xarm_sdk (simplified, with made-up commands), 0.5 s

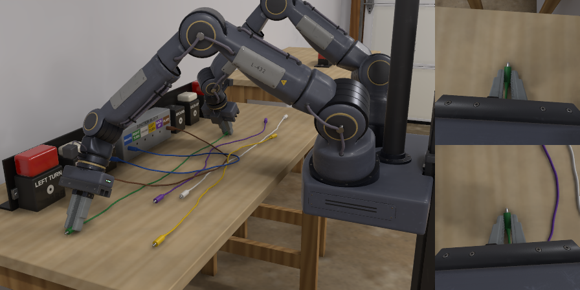R 532 -229 16, -2 -52 -86, -100 4 0, 11. L 561 512 16, 3 55 -83, 100 -5 0, 12. Base. Camera -153 1259 530, 41 -85 -33, -90 -43 -2
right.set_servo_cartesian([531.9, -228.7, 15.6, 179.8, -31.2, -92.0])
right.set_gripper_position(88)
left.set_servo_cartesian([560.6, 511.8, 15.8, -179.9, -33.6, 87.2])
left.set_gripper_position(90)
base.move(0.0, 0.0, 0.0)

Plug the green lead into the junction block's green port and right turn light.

right.set_servo_cartesian([551.8, -243.7, 59.8, 179.8, -31.0, -78.3])
right.set_gripper_position(0)
left.set_servo_cartesian([576.2, 478.6, 63.3, -179.9, -33.7, 72.9])
left.set_gripper_position(0)
